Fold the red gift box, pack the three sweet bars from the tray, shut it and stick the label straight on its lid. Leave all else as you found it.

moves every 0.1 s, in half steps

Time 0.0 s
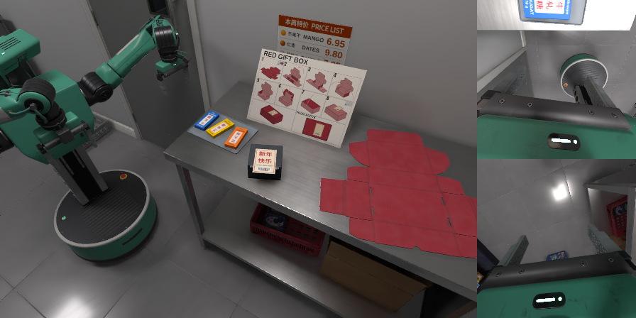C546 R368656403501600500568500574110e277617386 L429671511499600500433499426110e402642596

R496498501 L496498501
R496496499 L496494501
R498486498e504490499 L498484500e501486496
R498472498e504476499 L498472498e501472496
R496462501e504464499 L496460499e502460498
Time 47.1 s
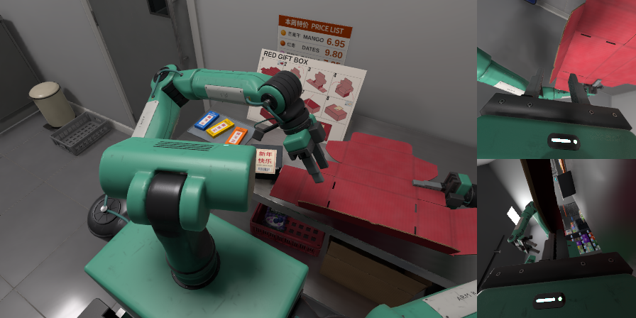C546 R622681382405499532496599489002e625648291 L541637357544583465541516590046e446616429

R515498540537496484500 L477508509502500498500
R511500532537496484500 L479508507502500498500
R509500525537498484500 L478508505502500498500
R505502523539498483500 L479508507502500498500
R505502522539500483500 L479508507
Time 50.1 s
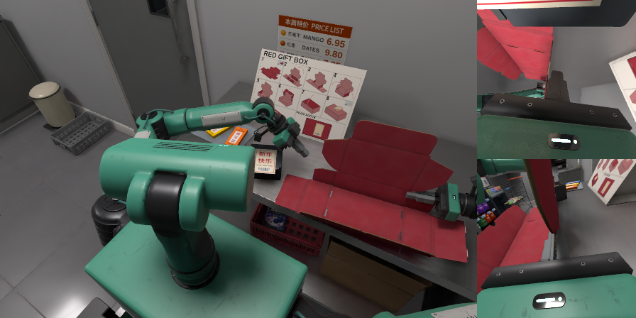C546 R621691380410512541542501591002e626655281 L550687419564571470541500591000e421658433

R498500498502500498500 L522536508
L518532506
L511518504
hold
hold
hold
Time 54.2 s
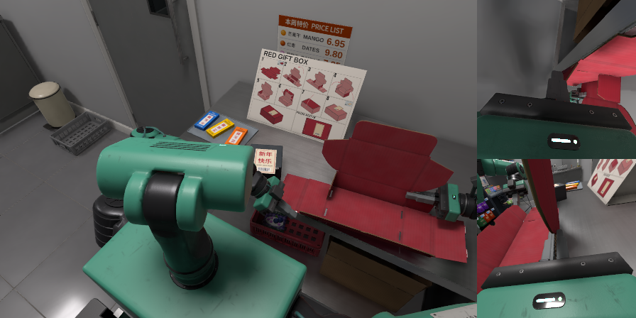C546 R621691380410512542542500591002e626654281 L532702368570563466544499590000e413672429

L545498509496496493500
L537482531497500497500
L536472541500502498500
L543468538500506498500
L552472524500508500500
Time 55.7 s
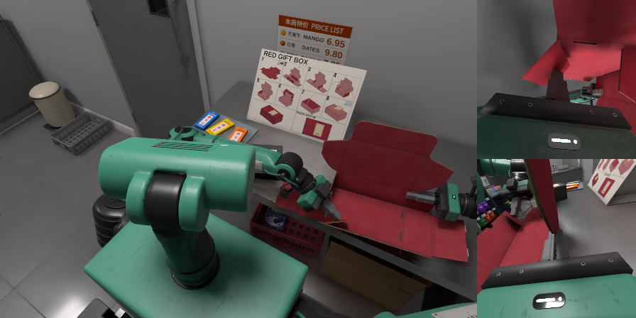C546 R621691380410512541541501591002e626654281 L565699363565559452559500581000e442671428

L446498573502480500500
L443496569502482502500e423482513
L434488555504486507500
L423482541506490511500
L410480530507492513500
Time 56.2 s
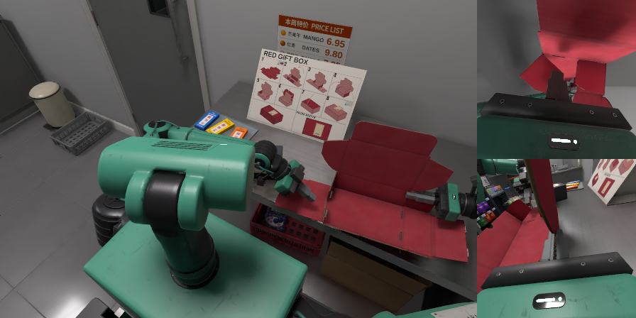C546 R621691380410512541541501591002e626654281 L547697381569563465545500589000e421666432

L402482521507492513500
L393488505504496511500e405466496
L383494490504500507540
L377496481503500505540
L383496478501500504540
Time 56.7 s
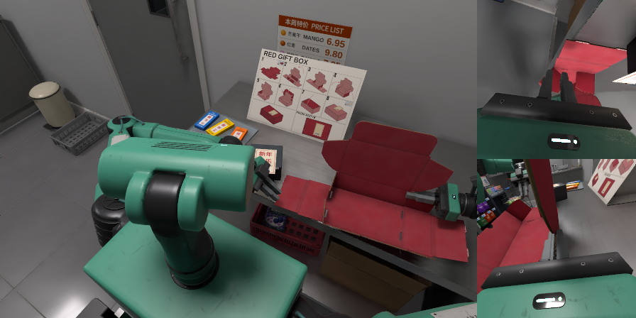C546 R621691380410512541541501591002e626654281 L521694383565570470542499591015e394658429

L427498483500500502540
L474500491500502502540
L500500498500502502540
L502500500500500500526
hold
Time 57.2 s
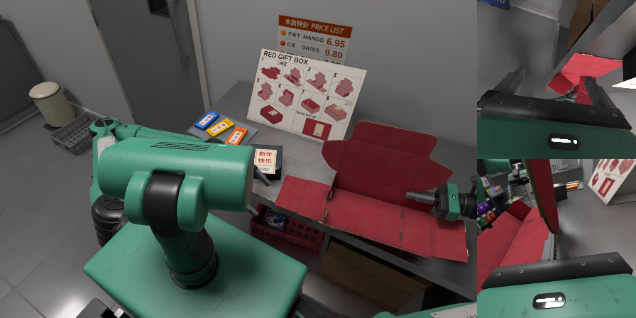C546 R621691380410512541541501591002e626654281 L509694380564571471542499591110e385657426

hold
hold
hold
hold
R500498498502500502500 L500518498
R502496498505500505500 L500536498
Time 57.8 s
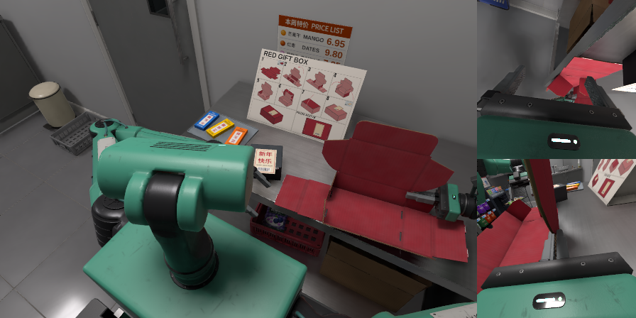C546 R621691380409511541541501591002e626655281 L509695380565571471542499591110e385658425

R503494497505500505500 L499542496
R503492497505500505500 L499542496e503516497
R502492498506500507500 L499542496e506512499
R502494498504500507500 L501538496e508516498
R500494498503500505500 L514524491498498502500
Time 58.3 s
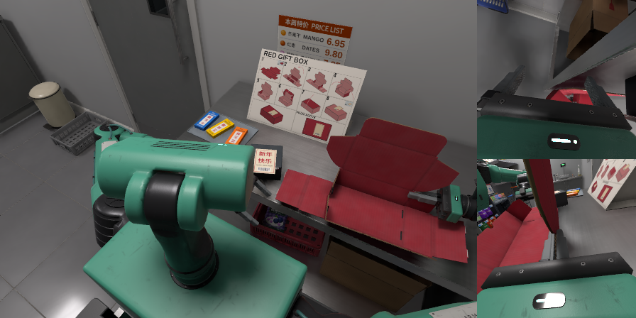C546 R622690380409505541541501591002e626656282 L509707380564571471542499591110e385662425

L528506486
L534494485500500500500
R498498498502500500500 L530486489
R496500499502500498500 L531466500499500496500
R494502499499500494500 L532446505501500494500
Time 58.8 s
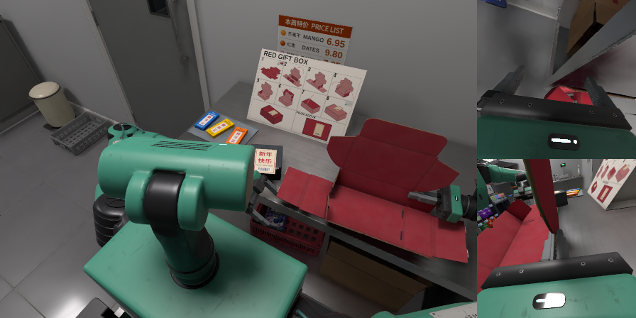C546 R622690380409506541541500591002e626656282 L518703378565570471541500591110e395665428

R492502502499500494500 L539442500507500492500
R494502501499500494500 L545452492516500490500
R494502499498500492500 L551462481530500489500e576490520
R494502499498500492500 L556470474540500487500
L562478472543498489500
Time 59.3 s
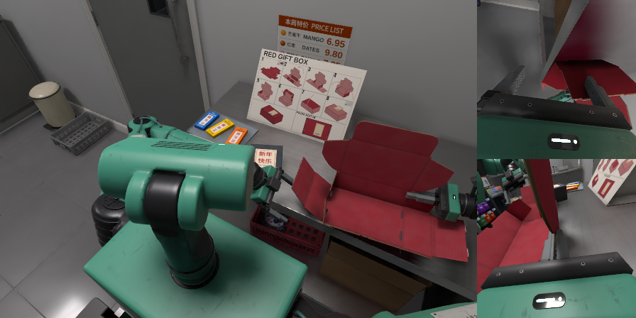C546 R621691380410512541541501591002e626655281 L532693375571569488540474588110e412662432

L564486474541496493500
L560488477540494494500
L557490478536494494500e611492492
L549494481526494498500
L542498485517494502500
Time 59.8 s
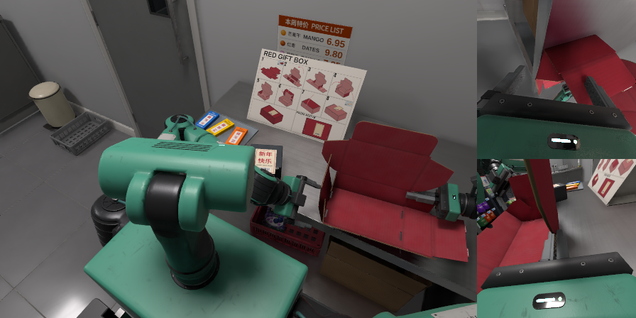C546 R621691380410512541541500591002e626655281 L548691369573567513535447577110e443661431

L536500486511494506500
L535498492509496504500
L532498507503496505500
L530498524497498507500
L527498531495498505500
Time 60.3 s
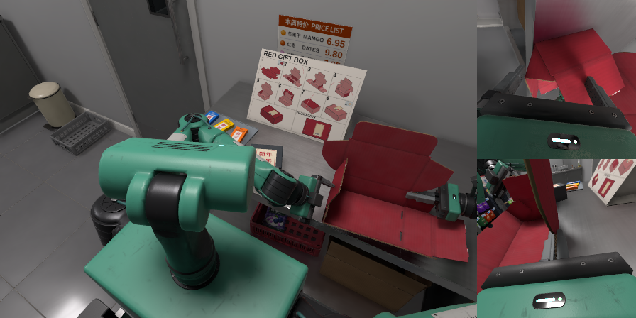C546 R621691380410512541541500591002e626655281 L557690371569570518535446576110e455659428

L527498531493498508500
L530500526487496515500
L535500519482496520500
R496500499 L537500510483494524500
L537502502486492530500
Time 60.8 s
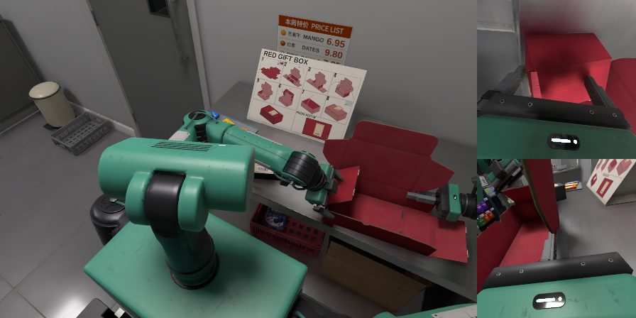C546 R622691380410512542542500591002e626655281 L566691377555583512538462584110e460655427

L534506495489492535500
L527510494490492539500
L522514495489492545500
L514520497488492548500
L506528499487494546500
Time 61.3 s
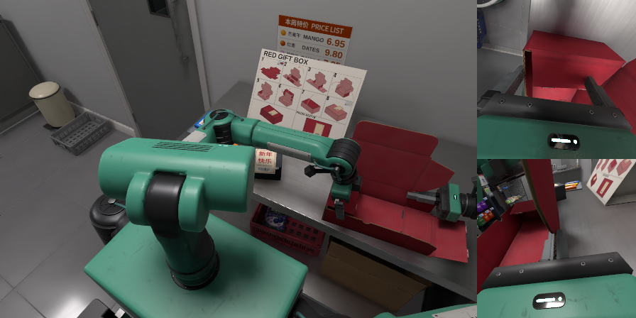C546 R622691380410512542542500591002e626655281 L571694376517598505542488590110e479649418

L497536503488496541500
L485540507495498534500
L473544510499500525500
L458538497501514514500
L447526481501530506500
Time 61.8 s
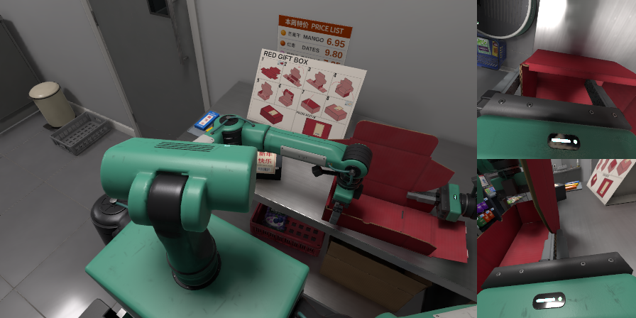C546 R622691380410512542542500591002e626654280 L567702376495600502546501589110e485651414

L454512485500540500500
L467506499499546496500
L475504507497548497500
L477502509497548497500
L477502509497548495500
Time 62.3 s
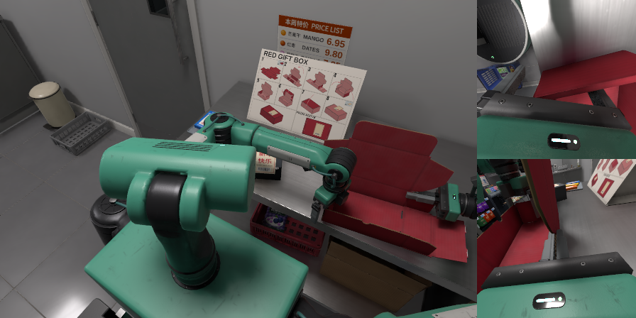C546 R621691380410512541542500591002e626655281 L558705376498600502581501558110e478652419

L477502509499550494500
L485502517505548497500
L495502526514546499500
L500500531520544500500
L501500533520544500500
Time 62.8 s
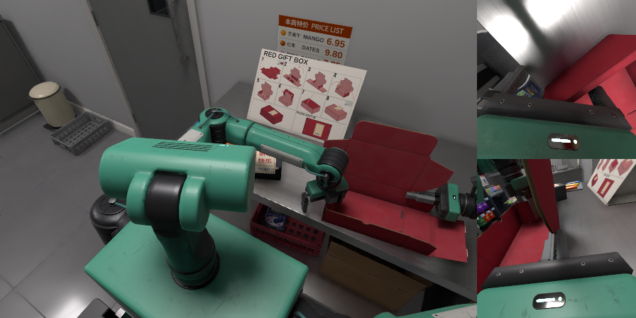C546 R621691380410512542542500591002e626655281 L556706382502599511598496517110e474650421

L499500533520544498500
L501500533520546498500
L500500531520546498500
L502500526518542498500
L500500518512526499500
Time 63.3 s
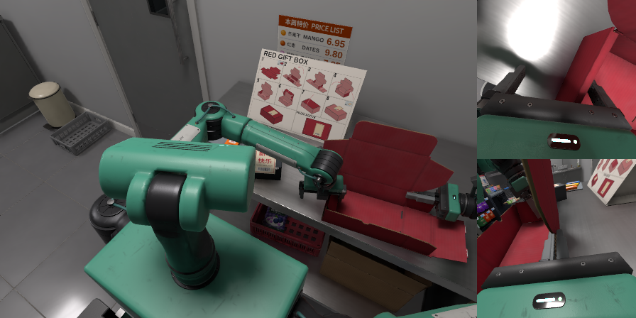C546 R621691380410512542542500591002e626655281 L557706389510597524597495478110e471645423

hold
hold
L498498498
L500498498502500500460
L508500500508506498460
L517502502514512497460
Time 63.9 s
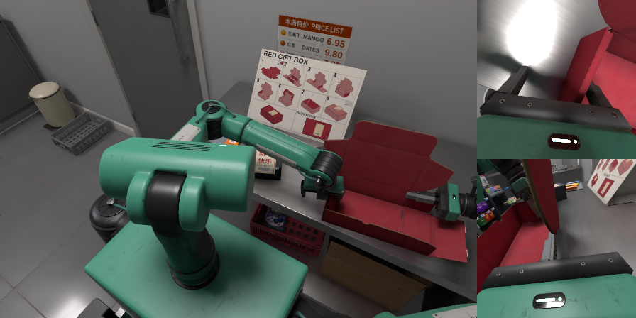C546 R621691380410512542542500591002e626655281 L558706390511596526596496473100e472644423

L521502504516514497460
L521504504518514498460
L518506506518514498460
L514508507518512498478
L506508509512508499500
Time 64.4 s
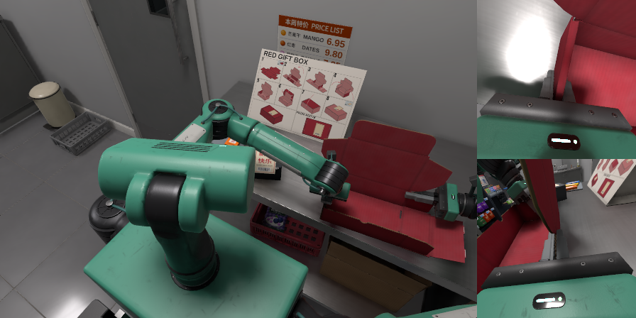C546 R620691380410512542542500591002e626654281 L564706391519590540591499458010e477641419

hold
hold
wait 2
L502512502
L502518502
L502524500
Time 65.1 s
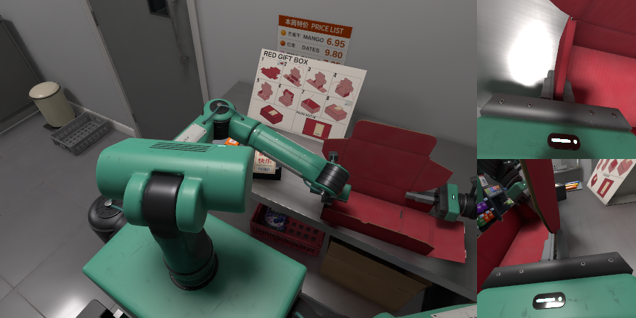C546 R621691380410512542542500591002e626655281 L564706391519589541590501457010e478641419

L502530500
L502534498
L502538498
L502538498
hold
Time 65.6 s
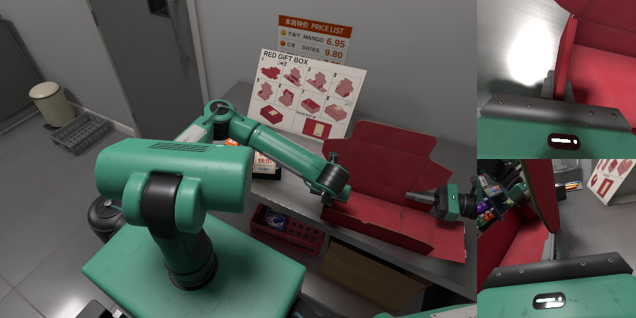C546 R621691380410512542542500591002e626655281 L564707391518590540590501457010e478641419

hold
hold
L500520500503502495497
R497498503500496500538 L494506501
R480492523500492500500 L476496511503498495500
R459484546500488500500 L452490523503492495500
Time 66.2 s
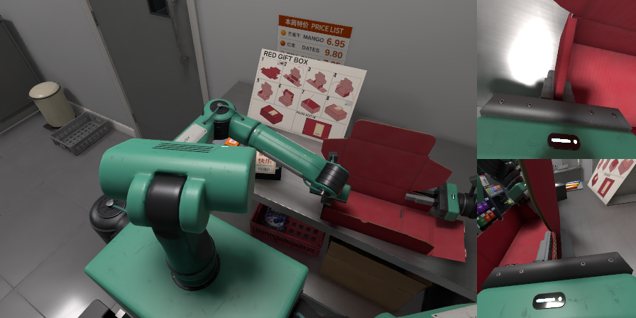C546 R620691382409512540541500591026e626655283 L563707391517590540591501458009e476641420

R439482558500486498500 L437488532503486495500
R437488559500486498500e480500576 L435490530501484496500
R443494557500486500500e475504581 L440496527502484498500
R445498557500486500500e471510582 L442500527500484500500
R445502557500486500500e465514583 L442500527500484500500
